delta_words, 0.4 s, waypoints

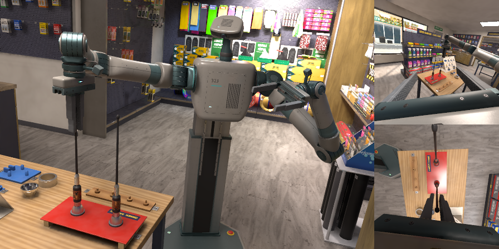R -328 349 973, 0 100 0, -46 0 -89, 18. L 324 252 1198, -88 12 -46, -47 -30 83, 128. Base. Camera 695, 3 30 95, 100 -8 0

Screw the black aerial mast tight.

R right 0 ccw 59 close 1 L right 0 tipaway 0 B500500500
